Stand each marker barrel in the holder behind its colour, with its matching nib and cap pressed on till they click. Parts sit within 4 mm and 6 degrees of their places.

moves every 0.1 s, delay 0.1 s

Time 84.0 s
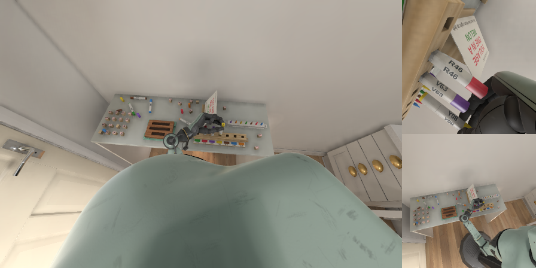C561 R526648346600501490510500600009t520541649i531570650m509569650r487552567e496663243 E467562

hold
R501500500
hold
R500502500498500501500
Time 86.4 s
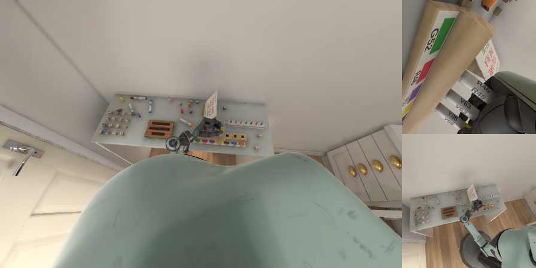C561 R526658346600502492508504600009t520541649i531570650m509569650r487552567e496662241 E467562

hold
Rt501510497i499495498m499495498
Rt499500500i500499500m500499500
Rt500499500i500501500m500501500
hold
Rt500500499i500501500m500501500
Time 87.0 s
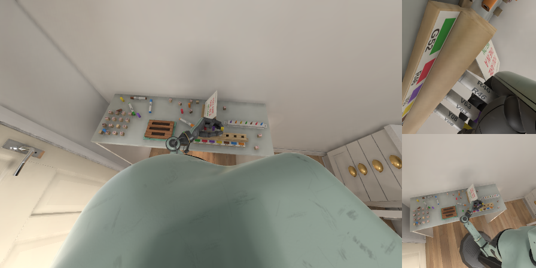C561 R526658346600502492508504600013t520539650i531571650m509570650r487552567e496662241 E467562

Ri500501500m500501500
Rt500496500i500505500m500505500r500500501
Rt500495500i500505500m500506500r500498505
Rt499497500m500504500r500499506
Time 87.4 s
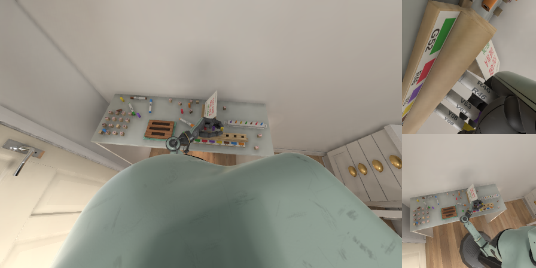C561 R526658346600502492508504600018t520537649i531574650m509574650r487552568e496662241 E467562

Rt499500500i500501500r500499506
Rr500499506
R499500500r500498505
R497498500r500498504
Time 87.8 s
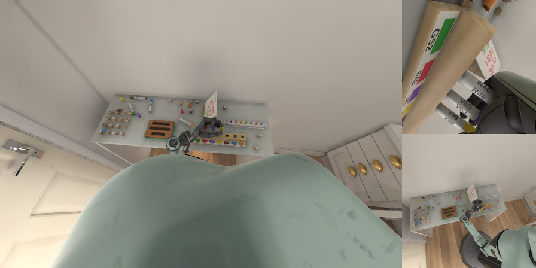C561 R526658346600502492508504600022t519536649i531577650m509576650r487550577e496662241 E467562

R495495500
R491490501501500501500
R485484502502500504500
R482478504505499509500
